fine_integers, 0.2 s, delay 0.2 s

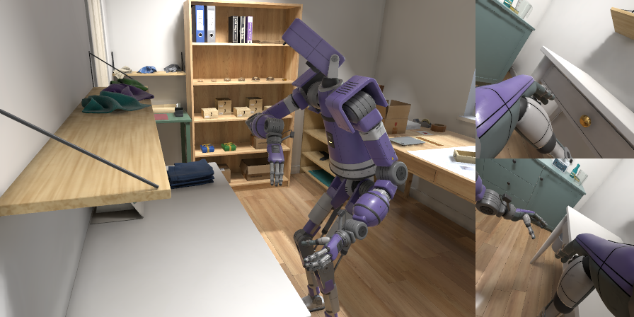R 317 73 912, 0 0 -100, 26 97 0, 96, tips 15 -12 123, 21 106 124, 4 106 126, -13 107 122. L 316 371 746, 89 -32 -31, -35 -94 -4, 96, tips 15 12 123, 21 -105 124, 4 -106 126, -13 -107 122. Base. Camera 827 1294 1460, -25 -91 -33, -97 26 2
31728,7285,91217,4154,31134,-7,9600,1476,-1199,12289,2105,10573,12418,441,10621,12565,-1286,10716,12202,31610,37124,74571,23655,-4587,17227,9600,1512,1231,12296,2147,-10536,12434,385,-10647,12550,-1261,-10709,12158,0,0,0

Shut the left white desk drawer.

31630,7259,91317,4161,31140,-14,9600,1477,-1236,12360,2091,10537,12474,447,10643,12562,-1279,10711,12206,31075,37177,74682,23551,-4718,17300,9600,1518,1156,12332,2139,-10553,12458,390,-10668,12547,-1254,-10648,12116,-2,11,0
